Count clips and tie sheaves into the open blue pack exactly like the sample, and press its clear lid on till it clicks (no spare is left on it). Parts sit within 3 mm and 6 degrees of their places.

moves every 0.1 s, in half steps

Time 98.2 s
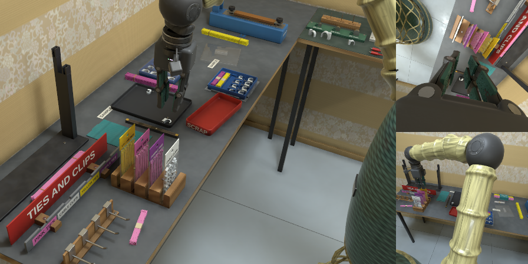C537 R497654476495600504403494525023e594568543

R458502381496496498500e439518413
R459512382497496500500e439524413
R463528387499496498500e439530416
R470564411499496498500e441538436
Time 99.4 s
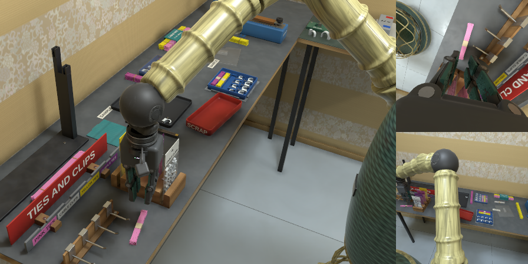C537 R486693443500600500402500519023e566586518

hold
R501500502500498500500
hold
hold
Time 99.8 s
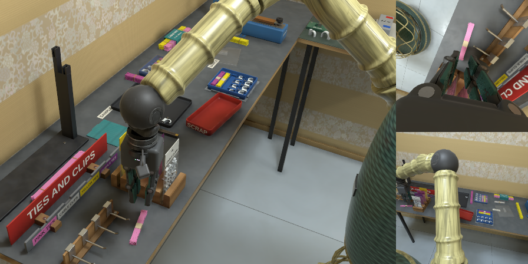C537 R486693443500600500402500518023e566587518

hold
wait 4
R500510500
R500524500497500500500
R500534500e488516504
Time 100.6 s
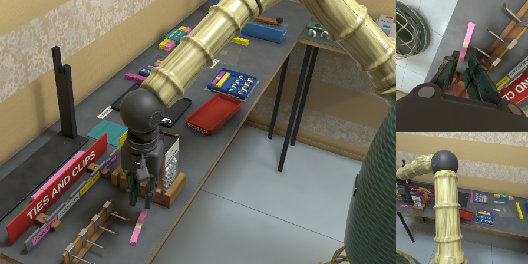C537 R486697443500600499402501518023e565588518

R500538500e487518499
R500532497e489514495
R500520500e493508497
R500508500e497502500
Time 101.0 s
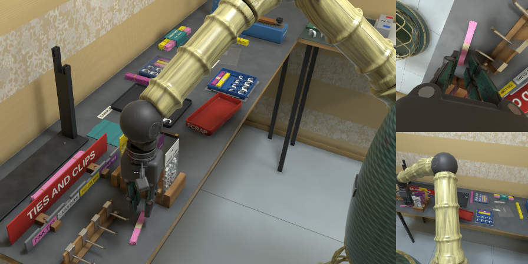C537 R486703443500600499402501518023e563591518

R500502500e499500498
hold
hold
hold
R500504500
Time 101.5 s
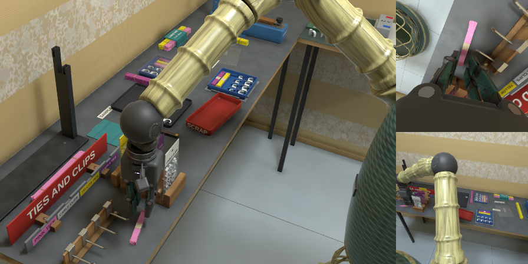C537 R486703443500600499402500518023e563591518

R502508499501500502500
R502512499
R500512500
R500512500
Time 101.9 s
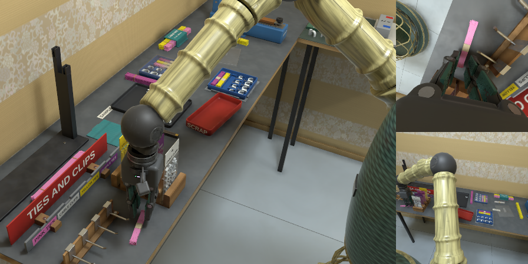C537 R486706443500600500402500518023e563591517

R500512500e493508500
R502510499e493508500
R500510500e496506498
R500510500e495506496
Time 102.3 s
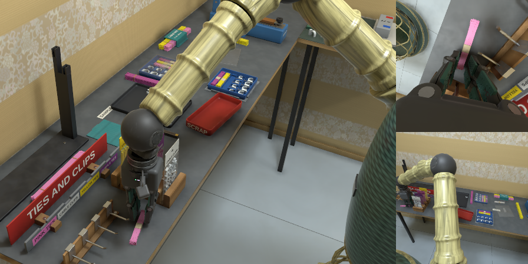C537 R486708443500600500402500518023e562592517

R499510498e495506496
R500510500e495506496
R502510499e496506498
R502506499e496504498
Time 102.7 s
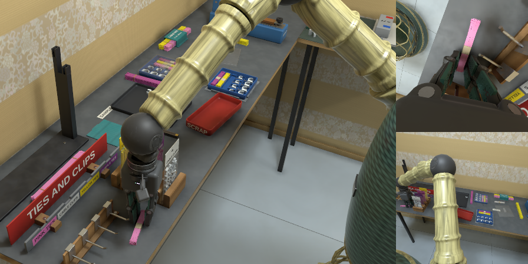C537 R486710443500600500402500518023e561593516

Re499500498
hold
R500500500502500499488
hold
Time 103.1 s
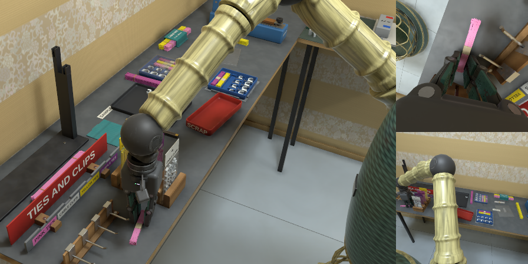C537 R486710443500600500402500518014e561593516

R500500500
hold
hold
R500500500500500500496
R500500500500500500505
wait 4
R500492500
R500482500
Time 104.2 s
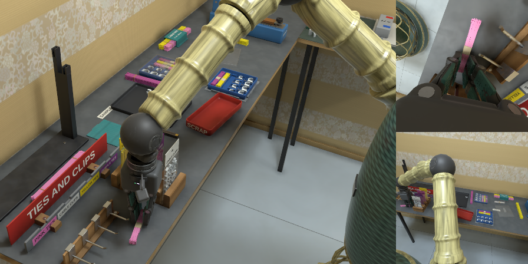C537 R486709443500600500402500518014e561593516

R500466500e510488508
R502454499e514484510
R500444500e519478509
R500438500e519476506
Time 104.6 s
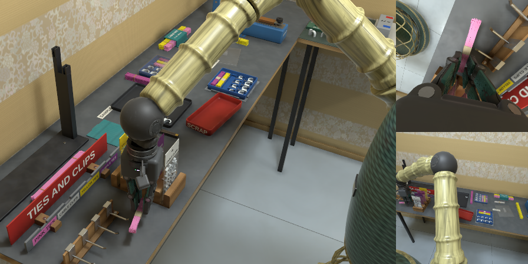C537 R486699443500600500402500518014e564589517

R502442499500500500500e517478507
R500442500e519480506
R500424500500502500500e523474506
R499404498e529468504
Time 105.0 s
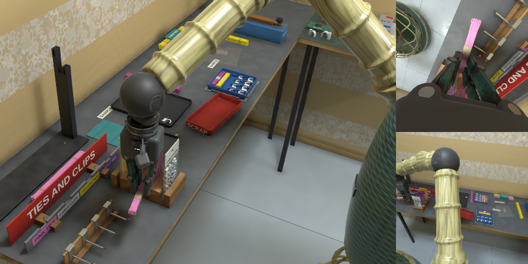C537 R486683443500600500402500519014e568584519

R500386500501504502500e533464502
R502382506e536464506
R511390529500502500500e543462523
R522410560500504500500e551462545
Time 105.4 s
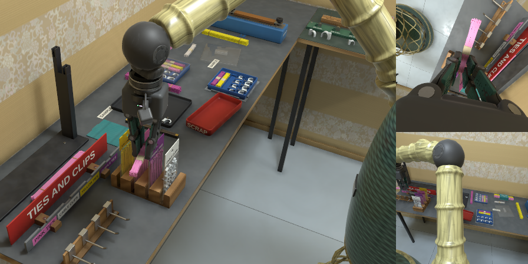C537 R487659447499600500402499521014e577576521

R533444589500504500500e554466570
R540476609501504502500e555474586
R541496615e556480590
R542500617502504499500e558486586
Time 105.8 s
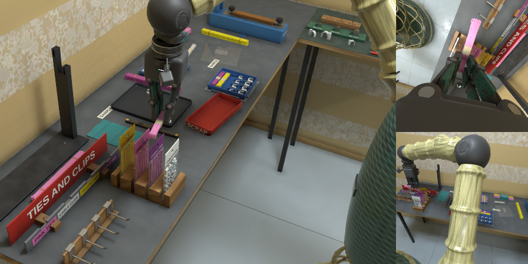C537 R496654471497600501403497523014e589570539

R544498616502504499500e560490585
R544500618e562494586
R544500618503504500500e563498583
R542500617e566502581
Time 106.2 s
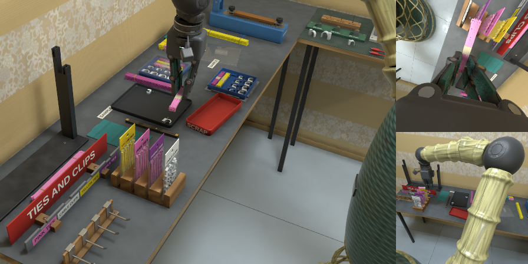C537 R506654497497600501404497526014e604568558

R541500615502504499500e567506578
R541500615500504500500e568508577
R544500618e572512574
R545500617503502500500e572518572
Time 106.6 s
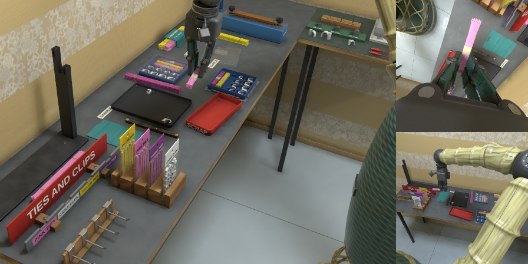C537 R516654522496600501404496528014e619570575

R542500617503504500500e571522570
R542500617503504500500e571524567
R542498617503504500500e572528562
R542500617502504499500e573532559
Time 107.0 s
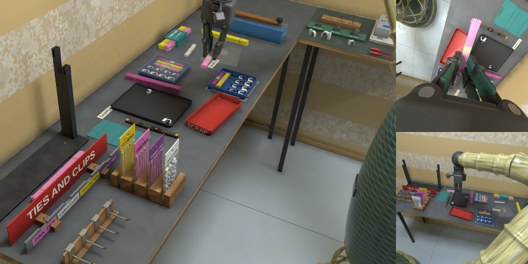C537 R526654547495600502405495531014e636576590

R542500617502504499500e572534557
R541498618503504500500e572536554
R542498617e570540551
R542498617503504500500e568542548
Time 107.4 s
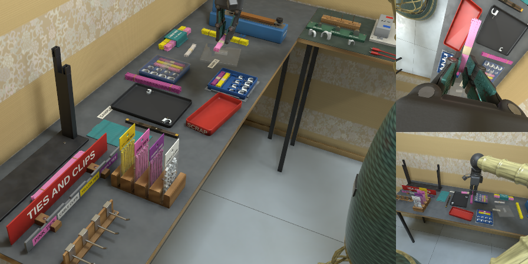C537 R535654573495600502406494533014e652585603

R541500618e565544545
R541500618503504500500e562546540
R541508615e558550538
R540522609501504502500e552558539
